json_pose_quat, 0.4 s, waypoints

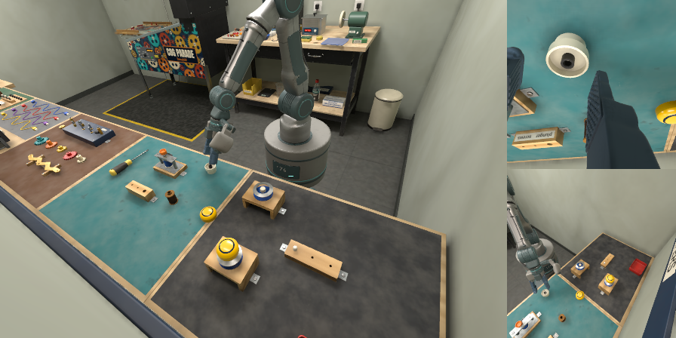R 445 -200 70, 38 -15 -91, 57 81 11, 61. Camera 966 310 651, -63 -39 -68, -45 89 -10
{"arm": {"position": [0.445, -0.200, 0.070], "rotation": [0.209, 0.305, 0.929, -0.011], "gripper": 0.061}}

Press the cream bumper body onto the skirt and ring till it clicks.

{"arm": {"position": [0.458, -0.209, 0.033], "rotation": [0.208, 0.305, 0.929, -0.010]}}
